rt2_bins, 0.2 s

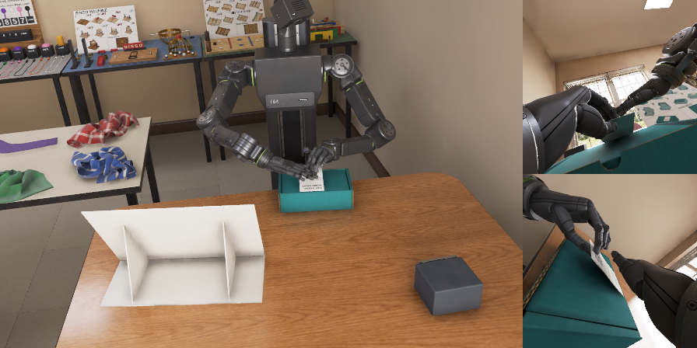R 658 7 819, 14 36 -92, 34 86 39, 23, tips 47 87 62, 22 118 84, 4 127 89, -15 121 82, -34 103 71. L 608 59 853, 82 -45 -35, -44 -9 -90, 0, tips 10 -35 103, 19 -42 102, 6 -44 102, -11 -62 102, -23 -63 92. Base. Camera 2151 17 1666, -88 -7 -47, -4 100 -8

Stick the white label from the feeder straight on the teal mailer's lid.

0 128 129 116 128 128 128 182 128 128 128 128 128 128 128 128 128 128 128 128 128 128 128 128 128 128 128 128 128 255 128 128 128 128 128 128 128 128 128 128 128 128 128 128 128 128 128 128
